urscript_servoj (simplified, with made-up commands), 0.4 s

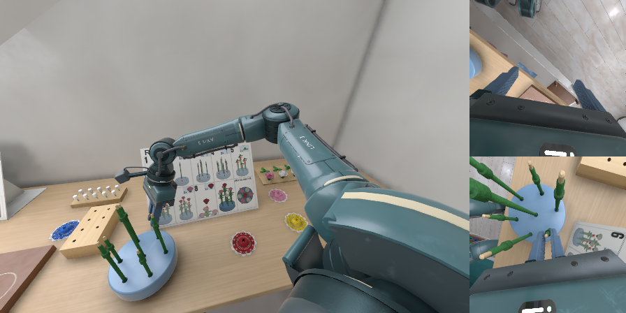R joints 104 38 -111 97 -67 59 -38, 480 -96 143, 1 37 -93, 100 -2 0, 13. L joints 129 78 -112 124 -75 99 -134, 338 331 235, 0 0 -100, 0 100 0, 110. Torso joints 370. Base. Head -43 30. Camera 96 -61 523, 64 -59 -50, -68 -73 0
right: servoj([1.8152, 0.6661, -1.9311, 1.7017, -1.1677, 1.0300, -0.6601])
right: rq_move(226)
left: servoj([2.2441, 1.3679, -1.9486, 2.1679, -1.3027, 1.7314, -2.3442])
left: rq_move(0)
set_torso([0.370])
set_base([0.000, 0.000, 0.0000])
set_head([-0.7464, 0.5194])

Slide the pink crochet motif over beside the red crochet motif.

right: servoj([1.8418, 0.6867, -1.9137, 1.7121, -1.1501, 1.0618, -0.6632])
right: rq_move(195)
set_head([-0.7449, 0.5196])
